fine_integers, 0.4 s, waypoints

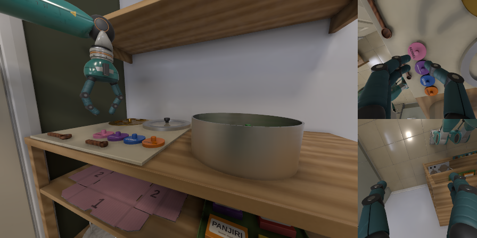R 247 -363 221, 0 1 -100, 0 100 1, 126, tips 0 -75 146, 12 74 147, -12 74 147. L 347 464 94, -5 1 -100, 98 -17 -5, 28, tips 0 23 146, 12 -22 147, -12 -22 147. Base. Head 34 9. Camera 168 53 121, 82 56 -15, 57 -83 0
24714,-36314,22129,19,31396,101,12610,0,-7490,14558,1151,7365,14673,-1152,7365,14673,34691,46405,9399,-23787,-19934,569,2777,0,2308,14585,1151,-2170,14703,-1152,-2189,14669,0,0,0,6005,1495

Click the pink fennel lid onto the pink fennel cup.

24728,-36339,22106,17,31403,94,12610,0,-7487,14560,1152,7360,14675,-1151,7360,14675,34645,46785,7029,-23629,-19986,455,2783,0,2276,14579,1152,-2182,14697,-1152,-2163,14661,11,-3,-2,6003,1501
